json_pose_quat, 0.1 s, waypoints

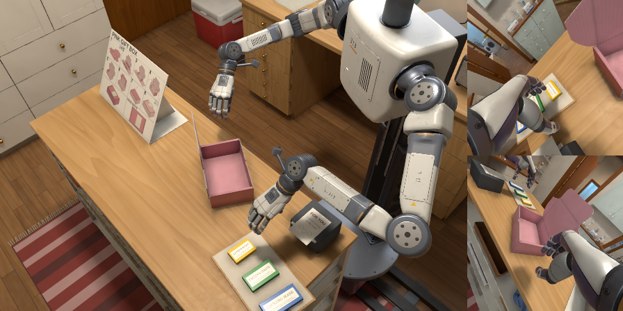R 469 -288 975, 14 21 -97, 54 81 25, 34, tips 15 23 124, 21 71 125, 4 72 125, -12 71 122, -27 74 109. L 494 184 971, 0 0 -100, -99 -15 0, 80, tips 15 1 124, 21 -94 125, 4 -94 125, -12 -95 122, -28 -96 107. Base. Camera 732 832 2092, -15 -62 -77, -95 32 -7
{"right": {"position": [0.469, -0.288, 0.975], "rotation": [0.039, 0.287, 0.949, 0.122], "gripper": 0.034, "thumb": [0.015, 0.023, 0.124], "index": [0.021, 0.071, 0.125], "middle": [0.004, 0.072, 0.125], "ring": [-0.012, 0.071, 0.122], "little": [-0.027, 0.074, 0.109]}, "left": {"position": [0.494, 0.184, 0.971], "rotation": [0.002, 0.758, -0.653, 0.000], "gripper": 0.080, "thumb": [0.015, 0.001, 0.124], "index": [0.021, -0.094, 0.125], "middle": [0.004, -0.094, 0.125], "ring": [-0.012, -0.095, 0.122], "little": [-0.028, -0.096, 0.107]}, "base": [0.000, 0.000, 0.000]}

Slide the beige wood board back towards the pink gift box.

{"right": {"position": [0.468, -0.289, 0.975], "rotation": [0.037, 0.282, 0.951, 0.118], "gripper": 0.033, "middle": [0.004, 0.071, 0.125], "ring": [-0.013, 0.071, 0.122], "little": [-0.028, 0.074, 0.109]}, "left": {"position": [0.497, 0.218, 0.968], "rotation": [0.001, 0.755, -0.656, 0.000], "middle": [0.004, -0.095, 0.125], "little": [-0.028, -0.096, 0.106]}}
